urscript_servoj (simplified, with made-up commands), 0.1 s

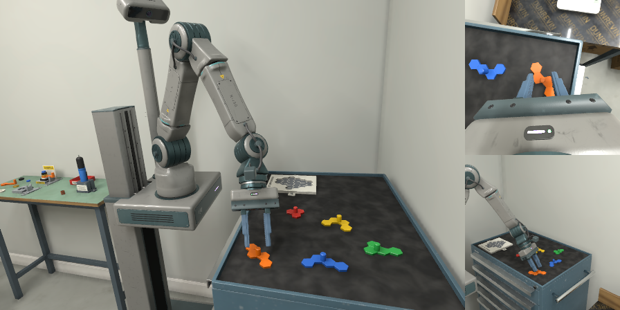R joints 32 23 0 127 -75 23 -66, 414 -327 40, 11 -52 -85, -98 -22 0, 37. Torso joints 585. Base. Camera 514 -874 410, -24 93 -27, 97 23 -7
servoj([0.5663, 0.3937, -0.0030, 2.2164, -1.3036, 0.4018, -1.1586])
rq_move(170)
set_torso([0.585])
set_base([0.000, 0.000, 0.0000])

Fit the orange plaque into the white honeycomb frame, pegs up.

servoj([0.5390, 0.4308, -0.0367, 2.2223, -1.4038, 0.3803, -1.0453])
rq_move(177)
set_base([0.000, 0.000, 0.0005])
